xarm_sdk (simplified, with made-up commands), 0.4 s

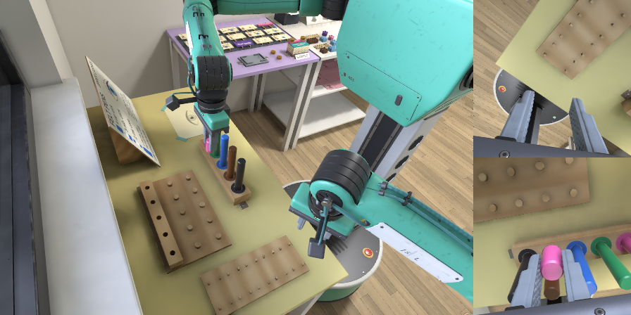R 538 -148 192, 1 1 -100, -8 -100 -1, 22. L 477 189 201, -17 -8 -98, 43 -90 0, 40. Base. Camera 812 344 733, -41 -55 -72, -85 53 8
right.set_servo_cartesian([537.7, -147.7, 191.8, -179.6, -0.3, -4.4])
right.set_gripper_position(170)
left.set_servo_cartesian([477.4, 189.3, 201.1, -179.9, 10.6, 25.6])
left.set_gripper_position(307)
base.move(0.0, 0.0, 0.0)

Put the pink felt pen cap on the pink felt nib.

right.set_servo_cartesian([491.9, -235.2, 196.7, -179.9, 0.0, -4.4])
right.set_gripper_position(0)
left.set_servo_cartesian([477.4, 189.0, 201.3, -179.9, 10.5, 25.6])
base.move(0.1, 0.0, 0.0)
